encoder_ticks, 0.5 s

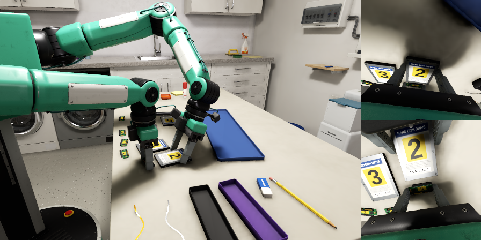R joints 87 -17 -102 67 -89 79 -154, 504 250 814, 0 -1 -100, 86 -51 1, 54. L joints -65 131 35 93 136 -57 -106, 561 334 818, -19 -36 -91, 87 -50 2, 69. Torso joints 561. Camera 908 -124 1163, -55 74 -38, 80 60 0
3039,1849,887,2810,1040,2944,291,54,1304,3538,2448,3104,3598,1396,840,69,561

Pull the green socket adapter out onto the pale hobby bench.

3042,1869,886,2847,1034,2935,297,44,1306,3539,2447,3104,3595,1395,840,60,561
